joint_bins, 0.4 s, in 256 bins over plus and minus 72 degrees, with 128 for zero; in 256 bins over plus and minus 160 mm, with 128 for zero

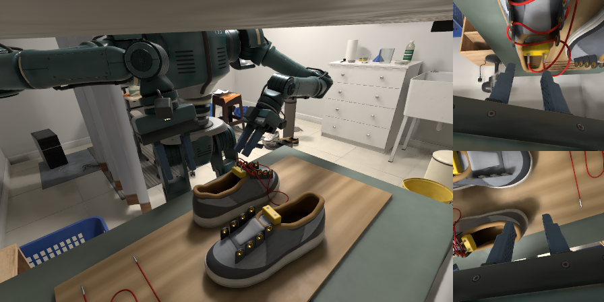R joints 88 60 -88 118 -97 83 -122, 434 -231 212, 18 6 -98, 2 -100 -6, 40. L joints 53 37 -69 120 -108 58 -27, 366 -27 165, 5 -69 -72, 98 -11 18, 38. Torso joints 491. Base. Camera 832 -354 447, -77 46 -45, 53 85 -6

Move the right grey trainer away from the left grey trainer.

129 128 128 126 124 130 128 92 151 112 114 125 123 157 104 94 128 128 128 128
